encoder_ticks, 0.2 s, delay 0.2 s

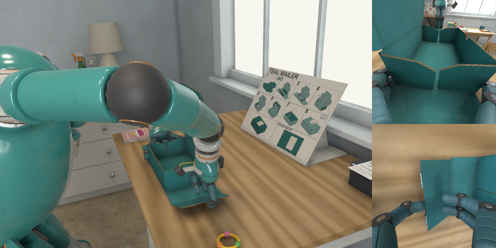R joints 97 80 -100 109 100 -50 -45, 452 -259 36, 1 23 -97, 3 97 23, 29, tips 0 -23 128, 12 22 131, -12 22 131. L joints 43 52 -40 91 124 -51 6, 461 90 22, 3 -92 -39, -100 -3 2, 126, tips 0 89 135, 12 -81 140, -12 -80 142. Torso joints 434. Base. Camera 179 -933 524, 31 89 -34, 93 -35 -7
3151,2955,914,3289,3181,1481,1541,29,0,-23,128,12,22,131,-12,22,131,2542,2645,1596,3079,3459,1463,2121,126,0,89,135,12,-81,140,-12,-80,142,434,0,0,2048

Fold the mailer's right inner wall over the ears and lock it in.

3151,2977,939,3296,3279,1511,1471,22,0,-16,126,12,23,131,-12,22,131,2545,2640,1593,3079,3458,1465,2125,126,0,75,142,12,-79,141,-12,-53,150,433,0,0,2048
